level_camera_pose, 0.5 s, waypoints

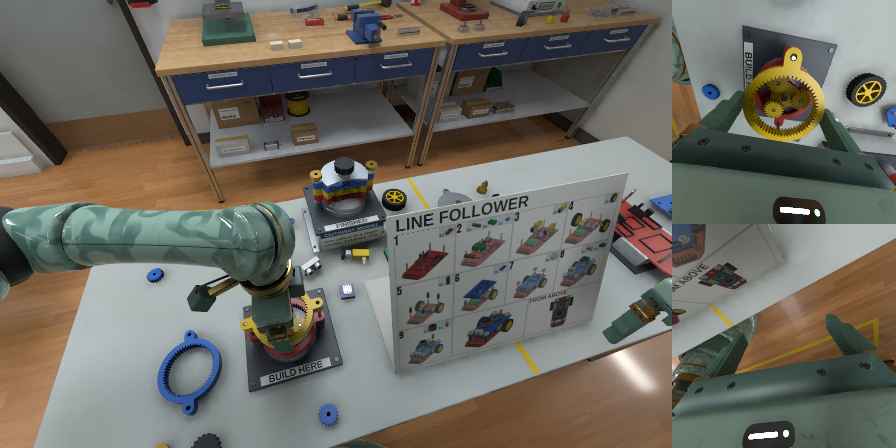R 496 453 154, 0 99 -11, 100 0 1, 110. L -91 461 192, 0 100 1, -20 -1 98, 103. Base. Head 0 50. Camera 568, 0 77 64, 100 0 0
R624613288500599489600500501110 L477615298500600501480499598103 B500500500 E500500

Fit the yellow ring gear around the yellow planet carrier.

R624613289 L477616298501600501479499598093 E499501
